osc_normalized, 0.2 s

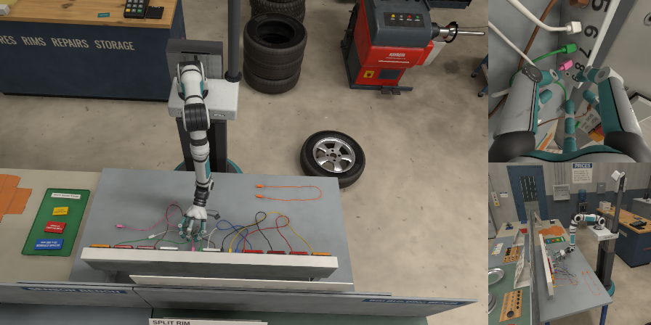R 669 35 932, 85 -20 -49, 25 -66 70, 50, tips 0 -34 147, 30 -10 147, 19 26 147, -19 26 147, -36 -15 147. Base. Camera 1194 247 2393, -55 1 -84, -4 100 4

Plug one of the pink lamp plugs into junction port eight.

[-0.136, -0.157, 0.109, 0.004, 0.024, -0.187, 0.37, 0.000, 0.000, 0.000, 0.000, 0.000, 0.000, 0.000, 0.000, 0.000, 0.000, 0.000, 0.000, 0.022, 0.026, 0.004, 0.000, 0.000, 0.000]
